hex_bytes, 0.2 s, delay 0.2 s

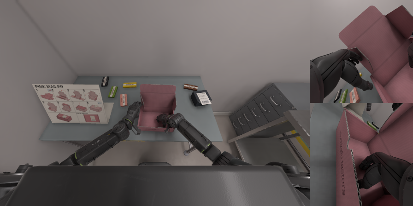R 48 720 305, 0 100 0, -73 0 69, 40, tips 13 13 104, 17 65 105, 3 66 105, -10 66 102, -23 68 92. L -101 589 341, 17 81 57, -24 59 -77, 69, tips 12 2 104, 18 -80 105, 3 -81 106, -11 -81 102, -23 -79 90. Base. Head 0 56. Camera 735, 0 83 56, 100 0 0

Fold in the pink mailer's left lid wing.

80080080080080080078C80080080080080080080080080080080080080080080083775887A8008008002228008008007FB7F2801800800800800800800800800800800800800800800
